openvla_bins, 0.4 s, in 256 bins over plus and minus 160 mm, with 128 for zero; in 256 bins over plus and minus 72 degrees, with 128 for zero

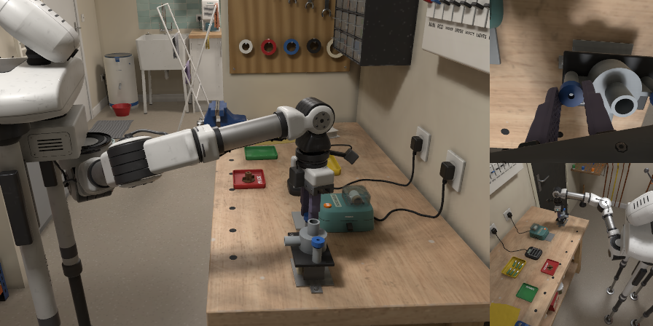R 142 112 976, 1 92 38, 33 36 -87, 25. Base. Camera 597, -1 -92 -38

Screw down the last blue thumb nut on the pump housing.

128 128 128 129 212 163 35 128 128 128
